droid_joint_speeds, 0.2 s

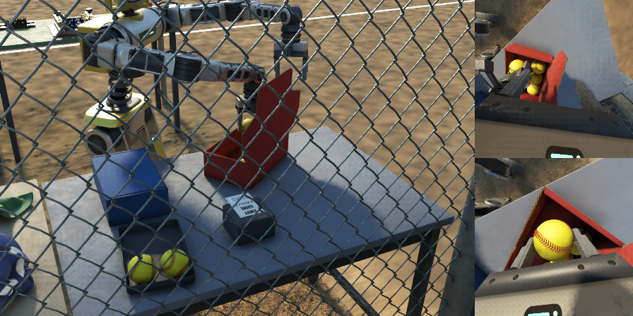R joints 84 -1 -105 61 95 -75 117, 477 45 111, -6 1 -100, 82 57 -4, 70. L joints 98 18 -91 53 97 -89 -60, 598 127 295, 8 -10 -99, 99 -9 9, 90. Torso joints 459. Base. Camera 1006 -1621 926, -29 83 -47, 94 33 0

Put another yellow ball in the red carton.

[-0.35, -0.15, -0.09, -0.33, -0.18, 0.21, -0.11, 0.42, 0.00, 0.01, 0.00, 0.01, 0.00, 0.00, 0.00, 0.19, 0.000, 0.000, 0.000, 0.00]
